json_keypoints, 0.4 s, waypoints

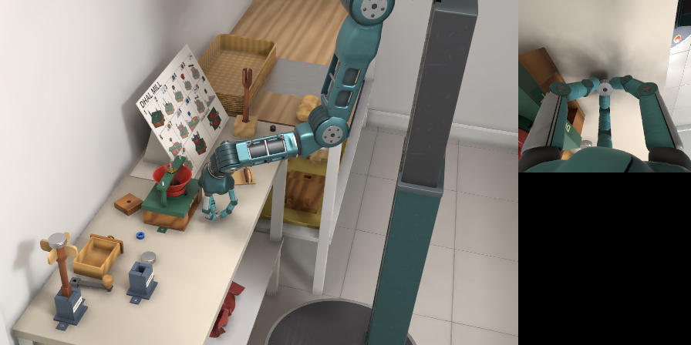R 412 81 26, 0 0 -100, -71 71 0, 19, tips 0 -17 152, 16 9 152, -16 9 152. Base. Camera -31 1494 1229, 18 -79 -58, -97 -25 4
{"arm": {"points": [411.6, 80.7, 145.5, 425.8, 66.9, 25.6, 397.9, 94.8, 25.5], "thumb": [0.0, -17.4, 151.8], "index": [16.2, 9.3, 152.0], "middle": [-15.5, 9.0, 151.5]}, "base": [0.0, 0.0, 0.000]}

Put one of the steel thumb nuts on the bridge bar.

{"arm": {"points": [458.3, 153.1, 270.1, 470.1, 148.7, 150.1, 446.7, 157.6, 150.1], "thumb": [0.0, -3.4, 144.5], "index": [-2.2, -1.3, 141.5], "middle": [1.8, -0.6, 141.3]}}
